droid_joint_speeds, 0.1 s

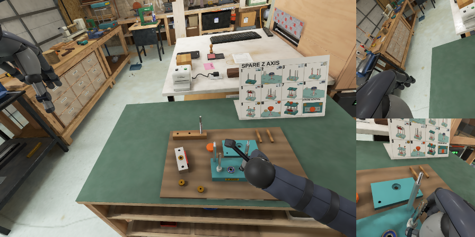R joints -6 13 -26 110 -32 -89 110, 434 -221 74, 36 9 -93, 25 -97 0, 7, tips 16 31 125, 15 61 126, 7 45 62, -10 43 56, -22 41 51. L joints 85 45 -56 102 62 -97 46, 584 222 497, 0 0 -100, -100 0 0, 96, tips 15 12 123, 21 -106 124, 4 -106 125, -13 -107 122, -28 -104 102. Torso joints 906. Base. Camera 188 97 646, 72 -26 -64, -44 -89 -13

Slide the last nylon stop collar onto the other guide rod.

[-0.01, 0.00, 0.01, -0.10, 0.00, 0.10, 0.05, 1.00, 0.000, 0.000, 0.000, 0.000, 0.000, 0.000, 0.000, 0.000, 0.000, 0.000, 0.000, 0.000, 0.000, 0.000, 0.000, 0.00, 0.01, 0.00, 0.00, 0.00, 0.00, 0.00, 0.00, 0.000, 0.000, 0.000, 0.000, 0.000, 0.000, 0.000, 0.000, 0.000, 0.000, 0.000, 0.000, 0.000, 0.000, 0.000, 0.000, 0.000, 0.000, 0.00]
